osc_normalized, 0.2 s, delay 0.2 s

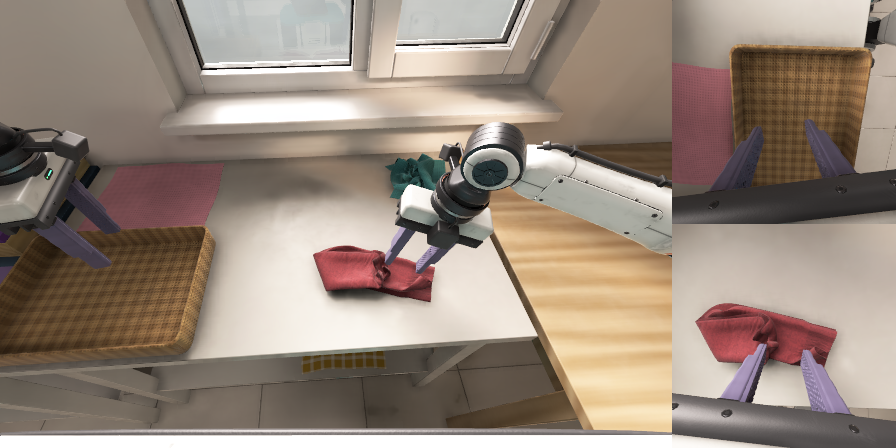R 418 -131 833, 4 19 -98, -20 -96 -20, 50. L 414 392 899, 0 0 -100, -97 -24 0, 60. Base. Head 0 52. Camera 145 0 1297, 61 0 -79, 0 -100 0

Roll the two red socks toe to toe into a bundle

[-0.002, -0.081, -0.011, -0.047, 0.005, -0.030, 0.22, 0.000, 0.000, 0.000, 0.000, 0.000, 0.000, 0.06, 0.000, 0.000, 0.000, 0.000, 0.000]
